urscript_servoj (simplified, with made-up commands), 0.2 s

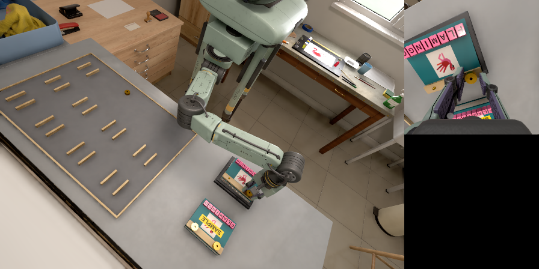R joints -11 99 -80 83 98 -102 -62, 570 453 858, 0 -1 -100, 38 92 -1, 33. Torso joints 548. Base. Camera 990 278 1554, -58 -14 -80, -56 79 26
servoj([-0.1903, 1.7309, -1.3938, 1.4458, 1.7095, -1.7723, -1.0829])
rq_move(185)
set_torso([0.548])
set_base([0.000, 0.000, 0.0000])

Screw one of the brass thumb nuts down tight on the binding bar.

servoj([-0.1923, 1.7131, -1.3734, 1.4510, 1.6881, -1.7924, -1.6210])
set_base([0.000, 0.000, 0.0003])
